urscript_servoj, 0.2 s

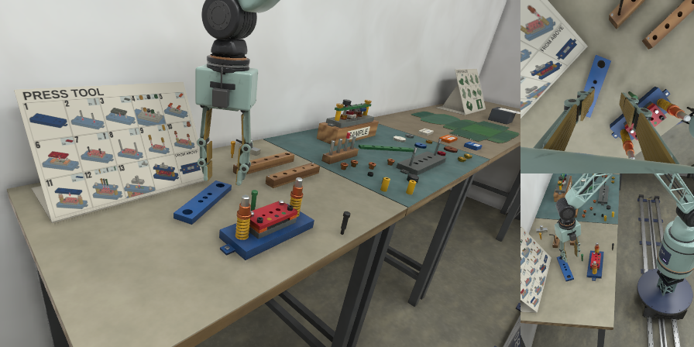R joints 3 38 97 0 47 75, 820 -37 948, -3 0 -100, -97 -23 3, 66. Torso joints 73. Base. Camera 491 623 1292, 31 -85 -42, -92 -38 10
servoj([0.0443, 0.6604, 1.6939, -0.0076, 0.8122, 1.3048])
rq_move(159)
set_torso([0.073])
set_base([0.000, 0.000, 0.0000])

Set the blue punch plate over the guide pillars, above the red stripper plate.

servoj([0.0360, 0.7217, 1.6410, -0.0046, 0.7764, 1.4935])
set_base([0.000, 0.000, -0.0001])
